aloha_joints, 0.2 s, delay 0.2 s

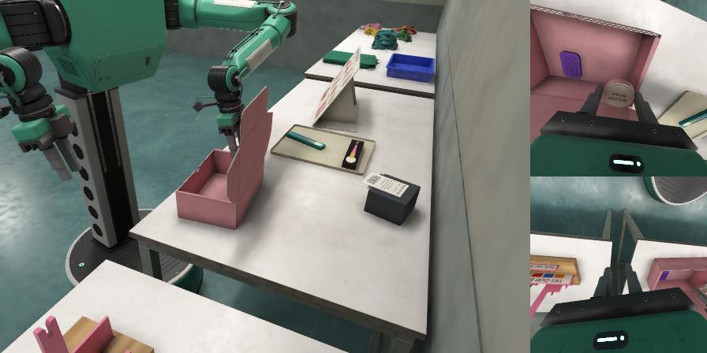R joints 101 88 -103 129 85 -73 11, 448 -401 1022, 23 13 -96, -49 87 0, 26. L joints 91 22 -107 107 74 -77 107, 541 45 925, 19 8 -98, -33 94 1, 59. Torso joints 678. Base. Camera 1131 -714 1422, -46 72 -52, 82 57 5
[1.587, 0.383, -1.875, 1.859, 1.297, -1.345, 1.871, 0.54, 1.754, 1.542, -1.799, 2.244, 1.491, -1.270, 0.196, 0.23, 0.678, 0.000, 0.000, 0.000]

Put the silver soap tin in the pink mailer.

[1.570, 0.305, -1.857, 1.768, 1.307, -1.347, 1.855, 0.52, 1.754, 1.541, -1.799, 2.246, 1.490, -1.270, 0.199, 0.23, 0.678, 0.000, 0.000, 0.000]
